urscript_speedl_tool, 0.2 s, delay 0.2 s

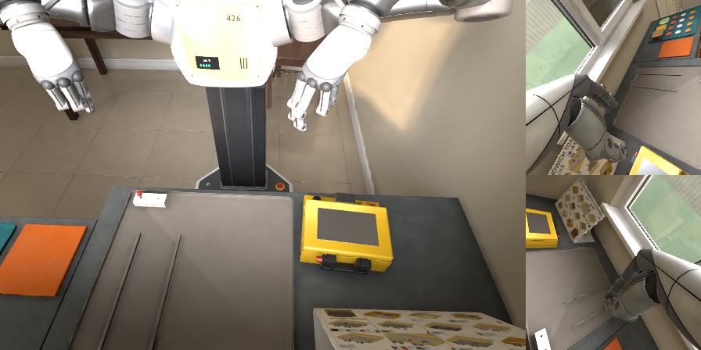R -337 376 481, -2 100 6, 55 6 -83, 0, tips 17 41 133, 19 53 135, 6 48 74, -11 45 66. L 93 370 460, 0 100 1, 68 0 74, 65, tips 12 -10 133, 26 -91 135, 7 -91 135, -11 -43 71. Base. Camera 836, 0 77 64, 100 0 0

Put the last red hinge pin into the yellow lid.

speedl(in_tool([-0.008, -0.004, -0.003, -0.01, -0.01, -0.04]), a=5) # right
rq_move(254) # right
set_thumb([0.000, 0.000, 0.000]) # right
set_index([0.000, 0.000, 0.000]) # right
set_middle([0.000, 0.000, 0.000]) # right
set_ring([0.000, 0.000, 0.000]) # right
speedl(in_tool([-0.001, -0.002, 0.001, 0.00, 0.00, 0.00]), a=5) # left
rq_move(96) # left
set_thumb([0.000, 0.000, 0.000]) # left
set_index([0.000, 0.000, 0.000]) # left
set_middle([0.000, 0.000, 0.000]) # left
set_ring([0.000, 0.000, 0.000]) # left
set_base([0.000, 0.000, 0.00])
